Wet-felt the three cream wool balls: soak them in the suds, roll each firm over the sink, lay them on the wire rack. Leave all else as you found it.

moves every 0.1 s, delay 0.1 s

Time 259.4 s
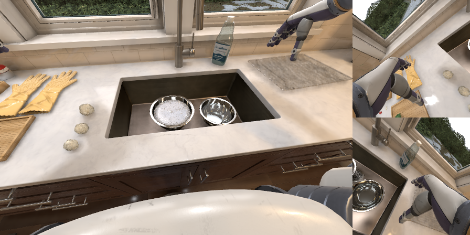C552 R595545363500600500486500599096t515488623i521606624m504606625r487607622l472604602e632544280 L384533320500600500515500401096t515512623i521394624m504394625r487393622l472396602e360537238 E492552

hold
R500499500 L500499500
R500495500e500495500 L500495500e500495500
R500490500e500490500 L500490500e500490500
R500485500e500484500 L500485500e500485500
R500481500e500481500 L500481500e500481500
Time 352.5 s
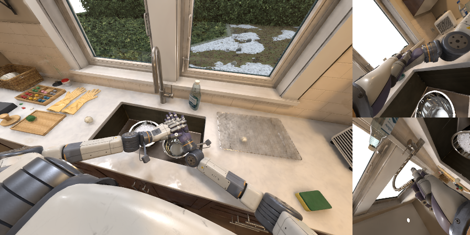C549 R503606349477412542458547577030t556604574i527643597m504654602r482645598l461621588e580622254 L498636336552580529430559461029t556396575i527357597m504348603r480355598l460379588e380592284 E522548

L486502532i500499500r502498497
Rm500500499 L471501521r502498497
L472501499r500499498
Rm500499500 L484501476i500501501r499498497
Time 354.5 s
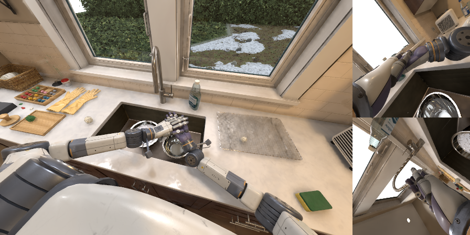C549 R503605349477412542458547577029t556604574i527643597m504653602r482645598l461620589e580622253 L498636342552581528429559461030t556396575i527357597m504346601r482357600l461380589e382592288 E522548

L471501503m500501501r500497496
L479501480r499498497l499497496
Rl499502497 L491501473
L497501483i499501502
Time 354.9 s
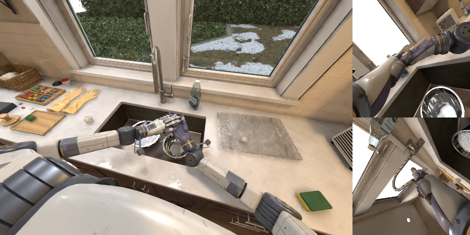C549 R503605349477412541458547577029t556604574i527643597m504653602r482645597l460621588e580622254 L489636341552581528429559461030t556396575i527356596m504346601r483357600l460379588e378588284 E522548

Rl500502497 Ll500498497
Rl500502496 Lr500497497l500498497
Rl501502496 Li500501500m500501502l500498496
Rl501502496 Lr500497497l500498496
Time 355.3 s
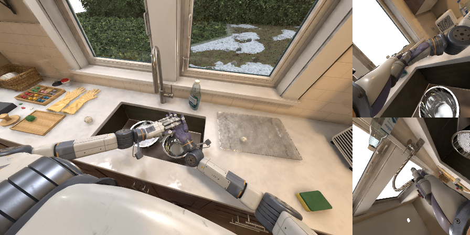C549 R503605349477412542458547577029t556604574i527643597m504653602r482645597l460621587e580622254 L489636339552581528429559461030t556396575i527356597m505346601r483356599l460379587e377588281 E522548

Rl501502496 L505501494m500502503r500498497l500498496
Rl500502495 L518501484l500498496
L528501483m500504504l500498495
Rl499500499 L528501499m500504504r500499498l500501500
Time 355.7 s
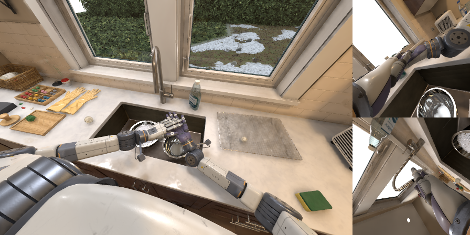C549 R503605349477412541458547577029t556604574i527643597m504653602r482645598l461623585e580622254 L493636336552581528429559461030t556396575i527357597m504345601r482355598l460378586e378590281 E522548

Rl500499502 L517501519r501499498l500500499
Rl500500502 L497502533r501499498
Rl500500501 L480502531m500500501r501498497l500499500
L470501513r500499498
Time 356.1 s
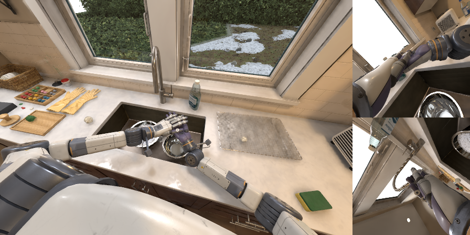C549 R503605349477412541458547577029t556604574i527643597m504653602r482645598l460624585e580622254 L497636343552581528429559461029t556396575i527357597m504347602r482356599l460377585e382592288 E522548

L476501489m500501502
Rl500500499 L493501468r500498497
L511501463i500500501m500501500r500497497l500500499
Rl500499500 L526501474m500501501
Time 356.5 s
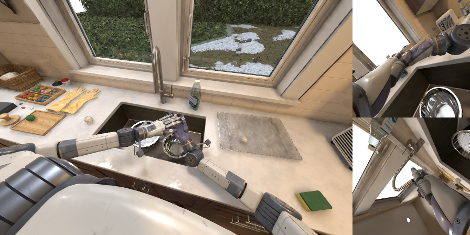C549 R503605349477412541458547577029t556604574i527643597m504653602r482645597l460623585e580622254 L491636339552580528429559461030t556396575i527357596m504345600r483357601l460377585e378588283 E522548

L528502496r500497497l500500499
Rl500500501 L518502520m501500500r500498498l500500501
L500503533m501500499l500500501
L480502530m501500498
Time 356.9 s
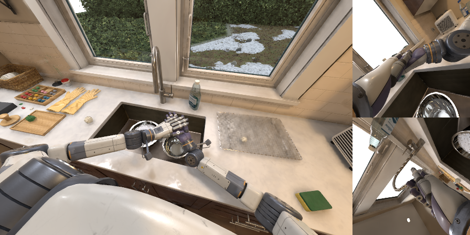C549 R503606349477412541458547577029t556604574i527643597m504653602r482645598l460623585e580622254 L499636340552580529429559461030t556396575i527356597m505346602r482353596l460376585e382594286 E522548

L470502515m500500498r500501500
L474502490m499500498r500501501
L489502471m499499497r500502502
L510502463i500501501m500498495r500501501
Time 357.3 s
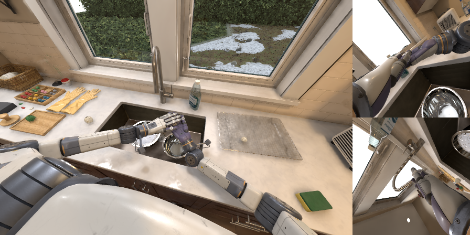C549 R503605349477412541458547577029t556604574i527643597m504654602r482645597l460623585e580622254 L490636343552581528429559461030t556396575i527356596m504346602r482354596l460377586e379588286 E522548

L524502472m501498494
L529502494m501498494
L521501517
L501501533m500502503
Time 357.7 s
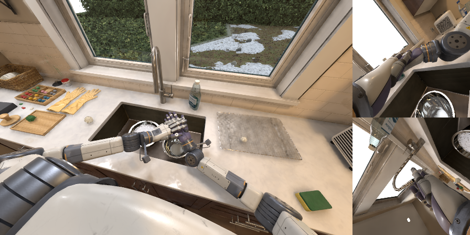C549 R503605349477412541458547577029t556604574i527643597m504653602r482645598l460623585e580622254 L498636336552581529429559461031t556396575i527357597m504343596r481354595l460377586e380594283 E522548

L483501532m500503507r502502503
L471500516m500503507
L473500494m500504505r501500500
L488501472m500504505r500500499
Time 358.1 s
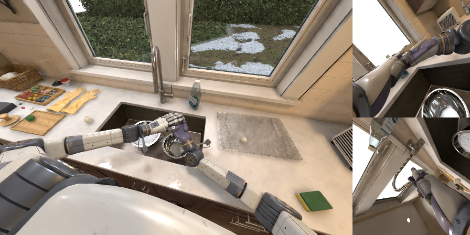C549 R503606349477412541458547577030t556604574i527643597m504654601r482645598l460623585e580622253 L491636345552581528429559461031t556396575i527356596m504344599r483356598l460377586e380589288 E522548

L507501464
L525501471m500503503
L529501491m500504504
L521501516m500503503
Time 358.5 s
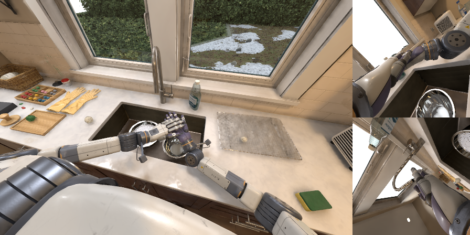C549 R503605349477412541458547578029t556604574i527643597m504653602r482645598l460623585e580622254 L497636335552581529429559461029t556396575i527357597m504348603r482355596l460377586e380594282 E522548

L504501531r500501502
L484501532
L473501518m500500501r500500501
L476501492
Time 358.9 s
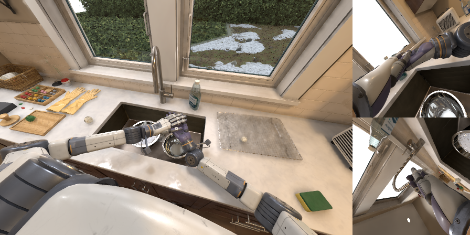C549 R503605349477412541458547577030t556604574i527643597m504654602r482645598l460623585e580622253 L495636345552581528429559461029t556396575i527357597m505347603r482355598l460377586e382591288 E522548

L490501474m500501501
L505501472
L512499481
L510493491
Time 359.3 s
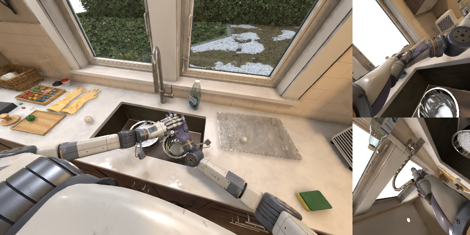C549 R503605349477412541458547577029t556604574i527643597m504653602r482645597l460623585e580622254 L492636338552581528429559461030t556396575i527357597m505346602r482355598l460377586e378590282 E522548

L505484499499501502500m499502502
L504471504497501505500m499500500
L505465507495500509500m500499499
L505470509493499511500e503463535
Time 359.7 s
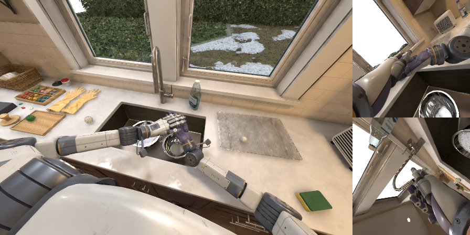C549 R503605349477412541458547577029t556604574i527643597m504653602r482645598l460623585e580622254 L495628338548584526426555460029t556396575i527357597m504348603r482355598l460377586e378585287 E522548

L505477510493499513500e508478528
L506480509493500512500e511492522
L507480508493501512500e514501521
L508478510492501514500e520507525
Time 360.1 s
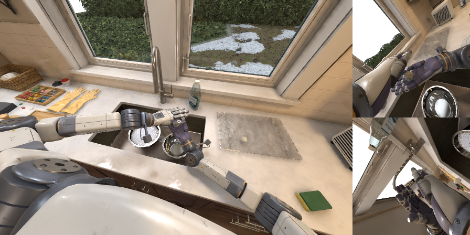C549 R503605349478412541458547577029t556604574i527643597m504653602r482645598l460623585e580622254 L496620341533593518419537455029t556396575i527357597m504347602r482355598l460377586e380575299 E522548

L511471515489500520500
L513467516488500522500
L511472513490501519500
L506483507493500512500
